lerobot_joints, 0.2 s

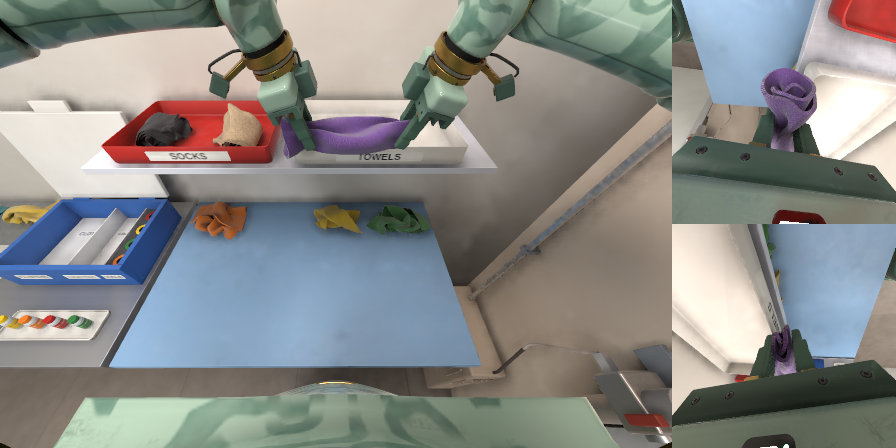R joints 107 38 -85 97 -111 97 -60, 506 -122 1260, 25 28 -93, -97 0 -26, 23. L joints 118 26 -101 90 -93 85 -54, 502 49 1260, 17 -29 -94, 98 -1 18, 24. Torso joints 441. Base. Head 0 50. Camera 112 0 1474, 64 0 -77, 0 -100 0
{"right_j1.pos": 106.9, "right_j2.pos": 38.2, "right_j3.pos": -85.1, "right_j4.pos": 97.3, "right_j5.pos": -111.3, "right_j6.pos": 96.7, "right_j7.pos": -60.4, "right_grip.pos": 21, "left_j1.pos": 117.9, "left_j2.pos": 25.6, "left_j3.pos": -100.5, "left_j4.pos": 89.6, "left_j5.pos": -93.1, "left_j6.pos": 84.5, "left_j7.pos": -54.1, "left_grip.pos": 22, "t1.pos": 441.5, "forward.pos": 0.0, "left.pos": 0.0, "turn_left.pos": 0.0, "pan.pos": 0.0, "tilt.pos": 50.0}

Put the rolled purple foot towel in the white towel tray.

{"right_j1.pos": 106.7, "right_j2.pos": 35.5, "right_j3.pos": -86.2, "right_j4.pos": 86.9, "right_j5.pos": -109.9, "right_j6.pos": 96.5, "right_j7.pos": -68.5, "right_grip.pos": 19, "left_j1.pos": 115.9, "left_j2.pos": 21.3, "left_j3.pos": -100.3, "left_j4.pos": 80.3, "left_j5.pos": -93.3, "left_j6.pos": 83.3, "left_j7.pos": -58.6, "left_grip.pos": 20, "t1.pos": 441.5, "forward.pos": 0.1, "left.pos": -0.2, "turn_left.pos": 0.0, "pan.pos": 0.0, "tilt.pos": 50.0}
